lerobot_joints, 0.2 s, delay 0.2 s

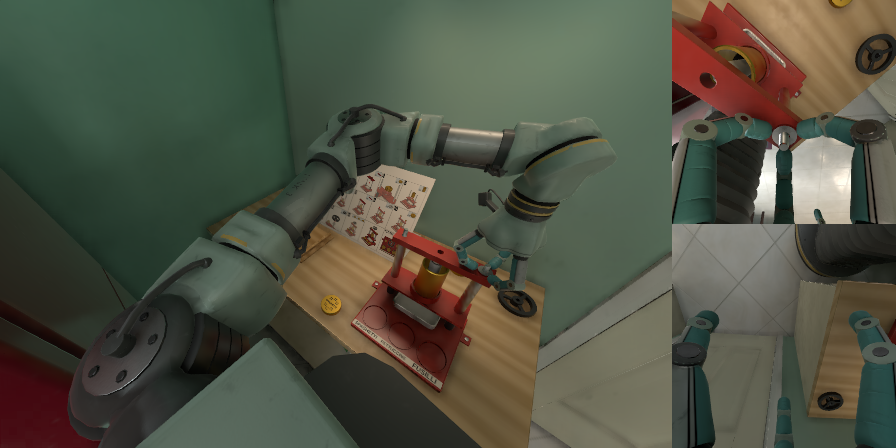R joints 81 59 -66 123 -135 134 126, 399 -289 190, 0 0 -100, 37 93 0, 142, tips 0 -82 147, 71 41 147, -71 41 147. L joints 104 18 -92 92 -113 112 23, 493 39 238, -1 0 -100, 97 -26 -1, 29, tips 0 23 132, 19 -11 132, -20 -11 132. Torso joints 309. Base. Head 44 39. Camera 88 57 595, 56 53 -64, 69 -72 0
{"right_j1.pos": 80.8, "right_j2.pos": 58.9, "right_j3.pos": -66.5, "right_j4.pos": 123.4, "right_j5.pos": -135.1, "right_j6.pos": 134.0, "right_j7.pos": 126.3, "right_grip.pos": 100, "right_thumb_x.pos": 0.0, "right_thumb_y.pos": -81.8, "right_thumb_z.pos": 146.7, "right_index_x.pos": 70.7, "right_index_y.pos": 40.8, "right_index_z.pos": 146.7, "right_middle_x.pos": -70.7, "right_middle_y.pos": 40.8, "right_middle_z.pos": 146.7, "left_j1.pos": 104.1, "left_j2.pos": 17.9, "left_j3.pos": -91.8, "left_j4.pos": 92.3, "left_j5.pos": -113.1, "left_j6.pos": 112.4, "left_j7.pos": 22.5, "left_grip.pos": 21, "left_thumb_x.pos": 0.0, "left_thumb_y.pos": 23.1, "left_thumb_z.pos": 132.2, "left_index_x.pos": 19.2, "left_index_y.pos": -11.3, "left_index_z.pos": 131.9, "left_middle_x.pos": -19.6, "left_middle_y.pos": -11.0, "left_middle_z.pos": 132.0, "t1.pos": 309.1, "forward.pos": 0.0, "left.pos": 0.0, "turn_left.pos": 0.0, "pan.pos": 43.6, "tilt.pos": 39.4}

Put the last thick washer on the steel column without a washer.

{"right_j1.pos": 80.9, "right_j2.pos": 58.8, "right_j3.pos": -66.5, "right_j4.pos": 123.5, "right_j5.pos": -135.1, "right_j6.pos": 134.1, "right_j7.pos": 126.4, "right_grip.pos": 100, "right_thumb_x.pos": 0.0, "right_thumb_y.pos": -81.8, "right_thumb_z.pos": 146.7, "right_index_x.pos": 70.7, "right_index_y.pos": 40.8, "right_index_z.pos": 146.8, "right_middle_x.pos": -70.7, "right_middle_y.pos": 40.8, "right_middle_z.pos": 146.8, "left_j1.pos": 108.2, "left_j2.pos": 21.8, "left_j3.pos": -90.6, "left_j4.pos": 95.0, "left_j5.pos": -111.2, "left_j6.pos": 115.7, "left_j7.pos": 24.1, "left_grip.pos": 22, "left_thumb_x.pos": 0.0, "left_thumb_y.pos": 22.8, "left_thumb_z.pos": 132.2, "left_index_x.pos": 20.2, "left_index_y.pos": -11.3, "left_index_z.pos": 132.9, "left_middle_x.pos": -20.6, "left_middle_y.pos": -12.0, "left_middle_z.pos": 133.0, "t1.pos": 309.1, "forward.pos": 0.0, "left.pos": 0.1, "turn_left.pos": 0.0, "pan.pos": 43.5, "tilt.pos": 39.4}
